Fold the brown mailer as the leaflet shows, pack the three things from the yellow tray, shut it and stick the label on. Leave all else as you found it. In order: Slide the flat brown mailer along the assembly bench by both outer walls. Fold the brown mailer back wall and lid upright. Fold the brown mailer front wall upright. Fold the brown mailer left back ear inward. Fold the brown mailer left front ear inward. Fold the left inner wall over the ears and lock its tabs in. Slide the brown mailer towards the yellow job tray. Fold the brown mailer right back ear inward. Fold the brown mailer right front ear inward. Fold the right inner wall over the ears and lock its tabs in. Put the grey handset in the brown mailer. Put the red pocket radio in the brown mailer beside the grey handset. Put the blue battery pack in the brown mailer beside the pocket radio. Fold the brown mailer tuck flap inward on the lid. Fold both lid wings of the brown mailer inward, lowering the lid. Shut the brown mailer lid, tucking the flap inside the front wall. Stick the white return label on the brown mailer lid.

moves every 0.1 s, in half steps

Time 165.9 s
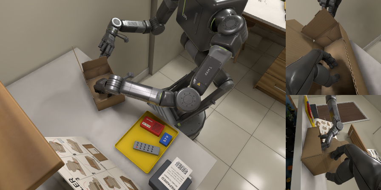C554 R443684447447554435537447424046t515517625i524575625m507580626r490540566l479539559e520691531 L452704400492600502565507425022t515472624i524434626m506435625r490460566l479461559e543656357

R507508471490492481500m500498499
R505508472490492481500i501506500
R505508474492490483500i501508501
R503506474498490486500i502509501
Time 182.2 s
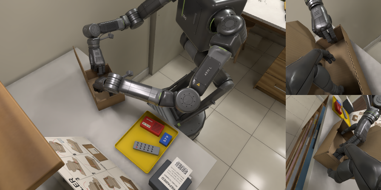C554 R437699435480597490544500410024t515526623i523565624m506565624r490543557l478541552e486667514 L451699400493600502565507425076t515505622i524413625m507413625r490460566l479461559e542655357

R500428502t500490501i501512501m500513502r500497508l501498506 L506402499500502500500t500490502
R500406504498502500500i501507501r500499504l501499503 L511390491500504498500t500490502
R502410516496514498500m500503501r500498504 L530406467498512498500t500494501
R509434533494528495500r500499503l501499503 L551434441496524496500
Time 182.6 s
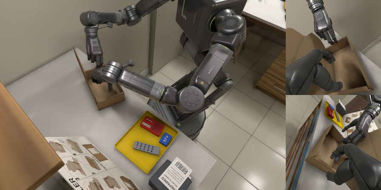C554 R437682437480597490538498408041t515519624i524575625m506575625r490540563l478540556e482663515 L455679395494600502561506421066t515494624i524413625m507413625r490460566l479461559e542647352

R511462543493536493500 L567462421497532494500
R513476546493538493500r500500502 L572474413497534492500t500499500
R513484546493538493500l500500501 L572484411497536494500e538476468
R513484548492538495500l500501501 L572488409496538496500e537476472
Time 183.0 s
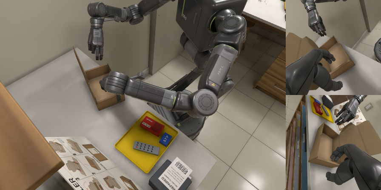C554 R440677445482598490515493401041t515519624i524575625m506575625r490540566l479538559e486667525 L468674379498600501543502410065t515494624i524413625m507413625r490460566l479461559e551642344

R511484547492538495500 L570494407498538496500e533480477
R513482548492538495500 L568498407498538496500
R513484546493538493500 L567506405498540498500
R513482546493538493500 L567506405500540498500
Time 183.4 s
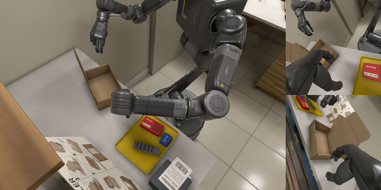C554 R443673456483598489484486402041t515519624i524575625m506575625r490540566l479539559e492672534 L484674357499600500513500401065t515493624i524413625m507413625r490460566l479461559e557638340

R513484546493538493500 L567506405500538498500
R513484548493538493500 L565508404498538500500
R513484548492538495500 L564514406498540500500e507478491
R513484548492536495500 L564524410500538498500e503474492
